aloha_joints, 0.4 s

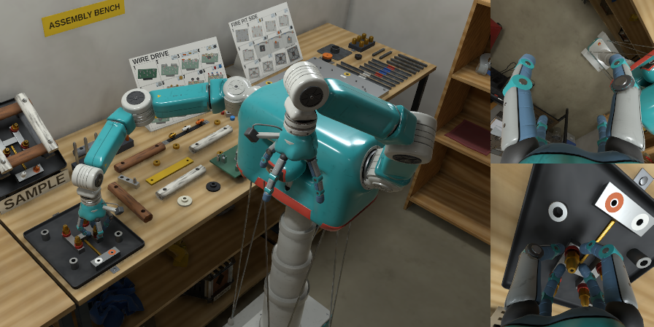R joints 66 57 -76 71 -91 74 -139, 540 -383 48, 0 0 -100, 97 -26 0, 35, tips 0 -25 123, 24 0 123, 0 24 123, -24 0 123. L joints 140 53 -102 59 -47 116 -54, 434 237 576, 0 0 -100, 0 -100 0, 126, tips 0 73 123, 73 0 123, 0 -73 123, -73 0 123. Torso joints 516. Base. Camera 1109 690 1240, -60 -51 -62, -68 73 6
[2.436, 0.928, -1.776, 1.022, -0.813, 2.022, -0.947, 1.00, 0.000, 0.073, 0.123, 0.073, 0.000, 0.123, 0.000, -0.073, 0.123, -0.073, 0.000, 0.123, 1.154, 0.998, -1.324, 1.231, -1.596, 1.291, -2.421, 0.27, 0.000, -0.025, 0.123, 0.024, 0.000, 0.123, 0.000, 0.024, 0.123, -0.024, 0.000, 0.123, 0.516, 0.000, 0.000, 0.000]

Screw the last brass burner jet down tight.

[2.436, 0.928, -1.776, 1.022, -0.813, 2.022, -0.947, 1.00, 0.000, 0.073, 0.123, 0.073, 0.000, 0.123, 0.000, -0.073, 0.123, -0.073, 0.000, 0.123, 1.154, 0.998, -1.324, 1.230, -1.596, 1.292, -2.418, 0.19, 0.000, -0.018, 0.123, 0.017, 0.000, 0.123, 0.000, 0.018, 0.123, -0.017, 0.000, 0.123, 0.516, 0.000, 0.000, 0.000]
